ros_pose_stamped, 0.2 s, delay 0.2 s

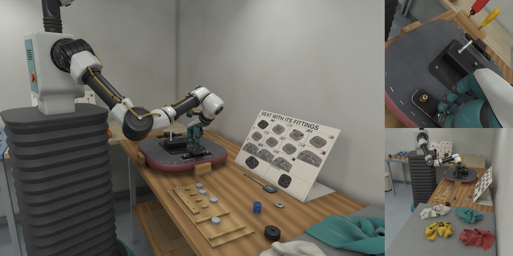R 429 -366 115, 0 0 -100, 12 99 0, 2, tips 15 38 125, 24 53 125, 6 57 125, -10 41 61, -21 39 56. Base. Camera -282 -1133 473, 65 72 -26, 74 -67 2
pose: {position: {x: 0.4286, y: -0.3655, z: 0.1147}, orientation: {x: -0.059, y: -0.998, z: 0.001, w: 0.000}}
gripper: {position: 0.0017}
thumb: {thumb_x: 0.0153, thumb_y: 0.0382, thumb_z: 0.1246}
index: {index_x: 0.0236, index_y: 0.0530, index_z: 0.1254}
middle: {middle_x: 0.0059, middle_y: 0.0569, middle_z: 0.1253}
ring: {ring_x: -0.0100, ring_y: 0.0411, ring_z: 0.0612}
little: {little_x: -0.0214, little_y: 0.0395, little_z: 0.0559}
base: {forward: 0.0000, left: 0.0000, turn_left: 0.000}

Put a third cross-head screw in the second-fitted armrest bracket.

pose: {position: {x: 0.4751, y: -0.2766, z: 0.1334}, orientation: {x: -0.078, y: -0.997, z: 0.002, w: -0.001}}
gripper: {position: 0.0000}
thumb: {thumb_x: 0.0159, thumb_y: 0.0435, thumb_z: 0.1225}
index: {index_x: 0.0230, index_y: 0.0512, index_z: 0.1247}
middle: {middle_x: 0.0058, middle_y: 0.0538, middle_z: 0.1239}
ring: {ring_x: -0.0101, ring_y: 0.0413, ring_z: 0.0609}
little: {little_x: -0.0205, little_y: 0.0394, little_z: 0.0566}
base: {forward: 0.0001, left: 0.0000, turn_left: 0.000}
